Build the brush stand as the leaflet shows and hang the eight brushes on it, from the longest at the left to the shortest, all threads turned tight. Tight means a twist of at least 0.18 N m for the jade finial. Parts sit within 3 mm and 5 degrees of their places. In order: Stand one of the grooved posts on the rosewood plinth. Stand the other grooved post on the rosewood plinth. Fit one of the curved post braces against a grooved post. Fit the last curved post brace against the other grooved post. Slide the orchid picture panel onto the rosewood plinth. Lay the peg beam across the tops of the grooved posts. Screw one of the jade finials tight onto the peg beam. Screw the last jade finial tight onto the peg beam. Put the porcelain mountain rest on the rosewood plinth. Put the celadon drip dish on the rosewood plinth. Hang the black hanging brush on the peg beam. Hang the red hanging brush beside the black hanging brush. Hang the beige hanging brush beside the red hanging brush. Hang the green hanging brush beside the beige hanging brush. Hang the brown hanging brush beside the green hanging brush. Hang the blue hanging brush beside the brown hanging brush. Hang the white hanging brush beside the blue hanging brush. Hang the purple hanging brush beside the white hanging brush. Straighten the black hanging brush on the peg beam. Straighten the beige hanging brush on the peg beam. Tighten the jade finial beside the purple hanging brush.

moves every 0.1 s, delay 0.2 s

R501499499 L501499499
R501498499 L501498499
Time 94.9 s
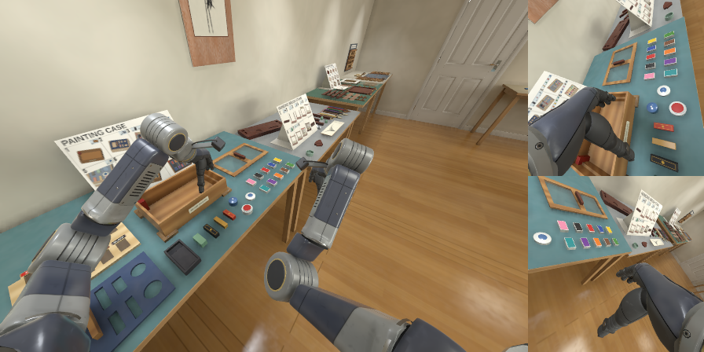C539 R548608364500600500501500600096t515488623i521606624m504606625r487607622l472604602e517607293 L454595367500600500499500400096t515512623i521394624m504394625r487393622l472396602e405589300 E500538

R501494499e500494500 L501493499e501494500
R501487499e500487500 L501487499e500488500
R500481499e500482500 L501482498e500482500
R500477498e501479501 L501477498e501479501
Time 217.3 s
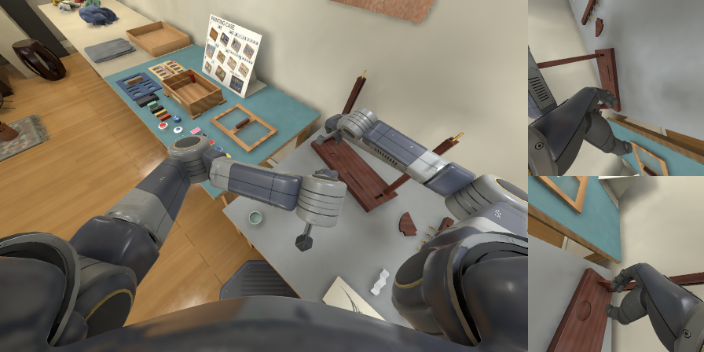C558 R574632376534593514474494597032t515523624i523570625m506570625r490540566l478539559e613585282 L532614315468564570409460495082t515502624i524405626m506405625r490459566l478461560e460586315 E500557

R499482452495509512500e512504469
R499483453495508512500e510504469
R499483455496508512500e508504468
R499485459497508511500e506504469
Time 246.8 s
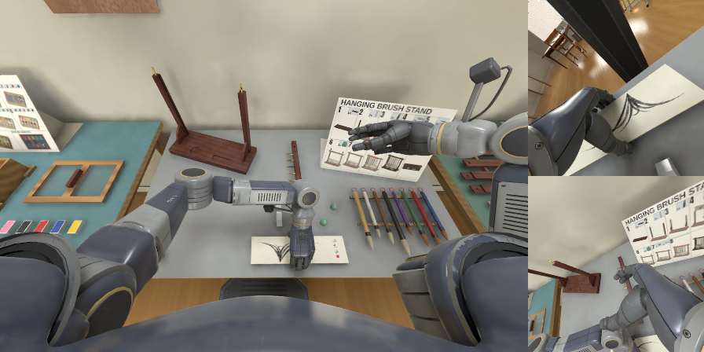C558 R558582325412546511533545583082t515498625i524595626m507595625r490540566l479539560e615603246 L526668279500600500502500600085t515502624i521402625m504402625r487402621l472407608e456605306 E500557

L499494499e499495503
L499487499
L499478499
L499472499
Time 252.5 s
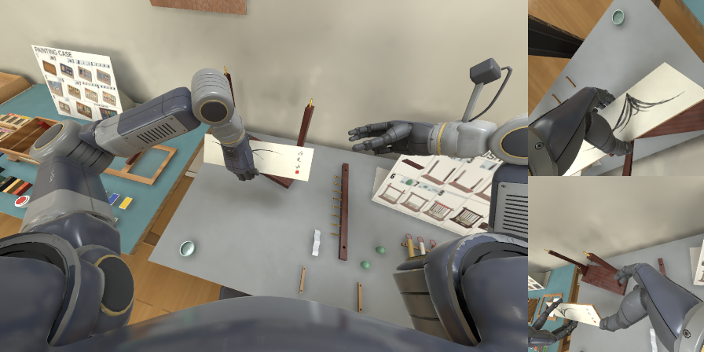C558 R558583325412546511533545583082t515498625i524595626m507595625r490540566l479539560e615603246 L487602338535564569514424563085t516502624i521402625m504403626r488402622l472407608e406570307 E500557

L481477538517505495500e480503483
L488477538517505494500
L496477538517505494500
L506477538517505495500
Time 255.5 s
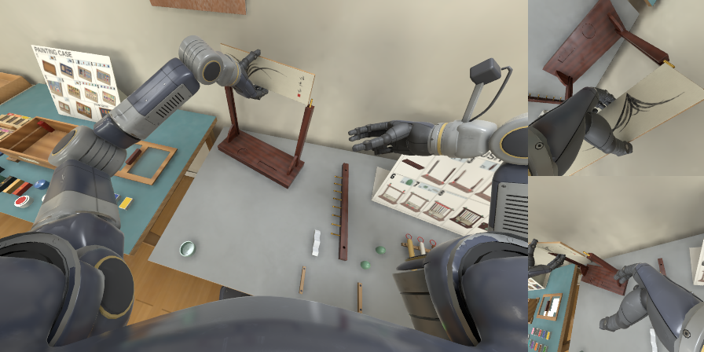C558 R558582325412546511533545583082t515498625i524595626m507595625r490540566l479539560e615603245 L498576394559499581500400498085t516502624i521402625m504403625r488402622l472407608e412575310 E500557

L500500499
hold
hold
L499499499
hold
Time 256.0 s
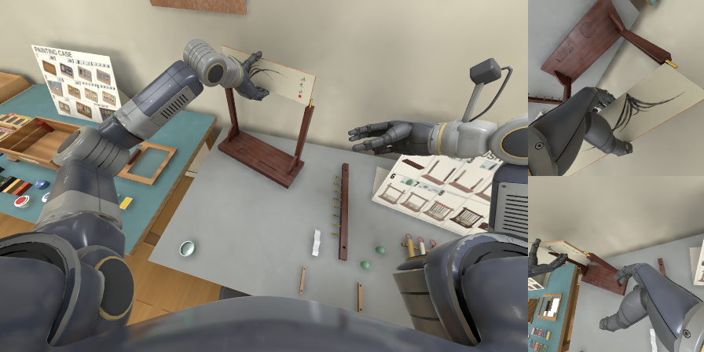C558 R558582325412546511533545583082t515498625i524595626m507595625r490540566l479539560e615603245 L499578395559499581500400498085t516502624i521402625m504403625r488402622l472407608e413576310 E500557

L499499499t499487501i500509502m499503500r500503501
L499500499499499500500
L499501500
L500502499t500487501r501502500
L500504499
L499503499
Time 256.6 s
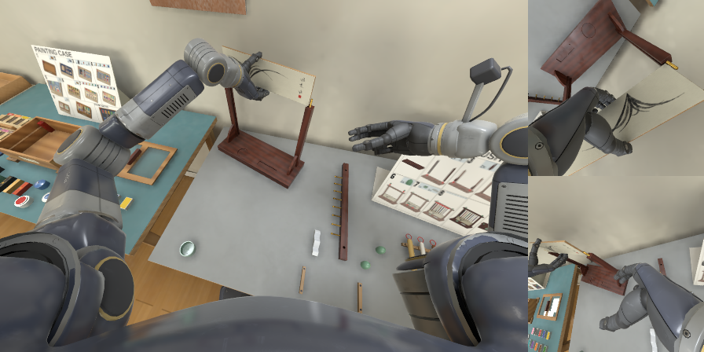C558 R558582325412546511533545583082t515498625i524595626m507595625r490540566l479539560e615603245 L499578396558499581500400499085t515502624i521402625m504403625r488402622l472407608e413575311 E500557

L499502499
L499501498
hold
hold
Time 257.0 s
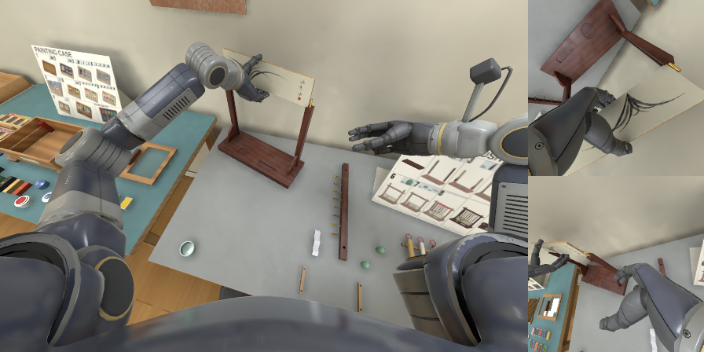C558 R558582325412546511533545583082t515498625i524595626m507595625r490540566l479539560e615603245 L499580395558499581500400499085t515502624i521402625m504403625r488401622l472407608e413576310 E500557

hold
R487502505503498497500t500508500i500493500m500492500 L499504499
R475505511506496494500t500511500i500489500m500488500 L499509499
R465507515508495491500t500511500i500489500m500488500 L499514499
R459509518510495490500t500510500i500489500m500488500 L499517499
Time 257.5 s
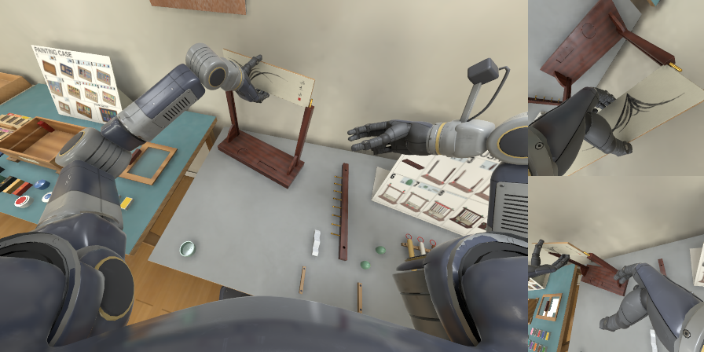C558 R556583326412547510533543584078t515500625i524593626m506593625r490540566l479539560e615603247 L499581396558499581500400499085t515502624i521402625m504403625r488401622l472407608e413577310 E500557

R455510520511494489500t500510500i500489500m500488500e497492536 L499522498
R454510521511493488500t500510500i500488500m500488500e495490541 L499526498
R454510522511494488500t500509500i500494500m500495500e491488545 L499531499
R455511523511495488500t500508500i500494500m500496500e487487546 L499534499t501487501i499509501r499502500
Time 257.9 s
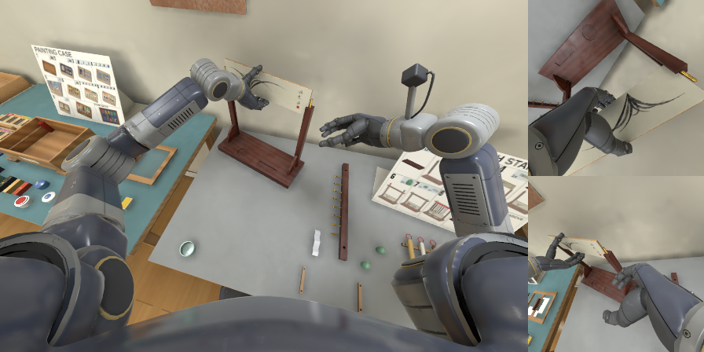C558 R540587335419558510530527591048t515514625i524578626m506577625r490540566l479539560e615601260 L499589395558499581500400499085t515502624i521402625m504403625r488401622l472407608e413582309 E500557

R457513526510495486500t500502499i500496499m500497499r500500499l500500499 L499536499
R460514528509496485500t500502500i500497500m500498500r499500500 L499537498e501516493
R463515530507498485500t500503500i500498500m500499500r499500500 L499537498e499507496
R466516531505500484500t500508498i500497499m500497499r500500498l500501499 L500537499r500503501e497498499
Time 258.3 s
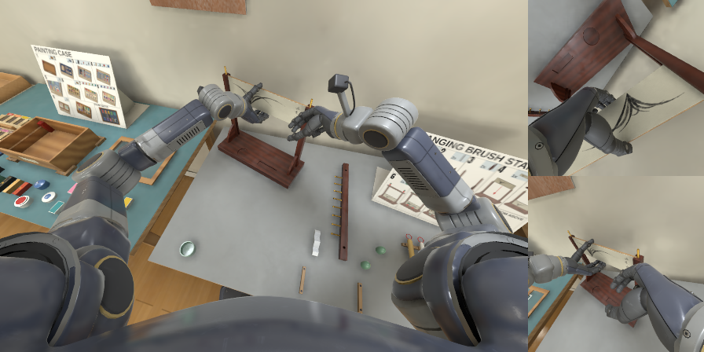C558 R519594347433573513524505597030t515523624i524568625m506569625r490540566l479539559e607593286 L499606395558499581500400499085t515502624i520402625m504403625r487402622l472407608e413591305 E500557

R469516532502502484500t500501500i500501500m499500500r501500500l500500501 L499537499e499498500
R473516533500504484500i500502500m500501500l500500501 L499536498e501501500
R479516532498507485500 L499536498e504503501
R485515531496509485500 L500534499r500501500e506506500
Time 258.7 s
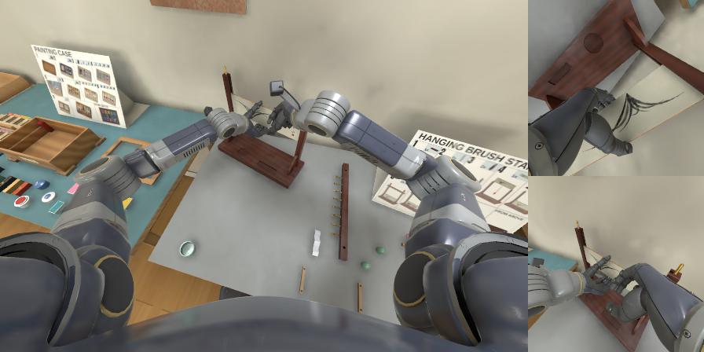C558 R505602362452586516523495597025t515528624i524567625m506567625r490540565l479539559e592584304 L499623395558499581500400499085t515502624i520402625m504403625r487402622l472407608e413592304 E500557

R492514529495510486500 L501528498e506504501
R498513527494511487500 L501522498e505500503
R503513525493512488500 L500512498e503498503
R506512524493512489500 Le501498502
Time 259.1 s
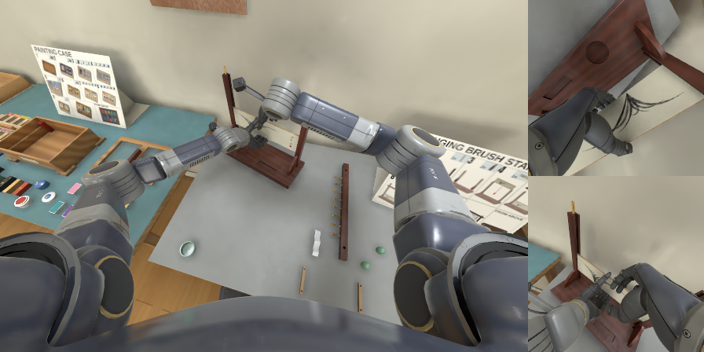C558 R501609375474595514534495594028t515526624i524568625m506568625r491540566l479539560e575576314 L499637395558499581500400499085t515502624i520402625m503403625r487402622l472407608e415594304 E500557

R508511523493511490500
R508510521493511490500
R507508517494509491500
R505506513496507493500
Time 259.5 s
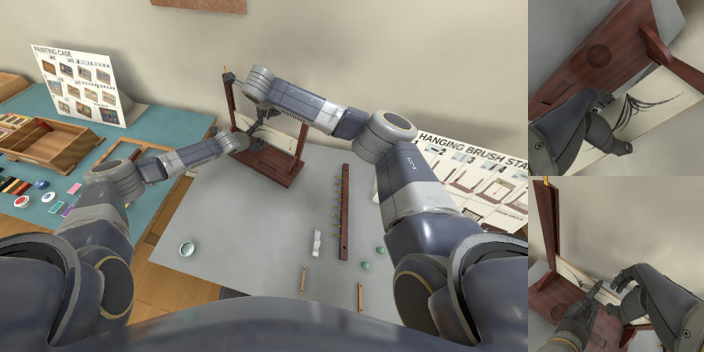C558 R504615386492600505550500587028t515526624i524568625m506568625r491540566l479539560e560572318 L499639395558499581500400499085t515502624i520402625m503403625r487402622l472407608e415594304 E500557

R503503507498504497500
Lt499487501m501503500r501502500
hold
hold
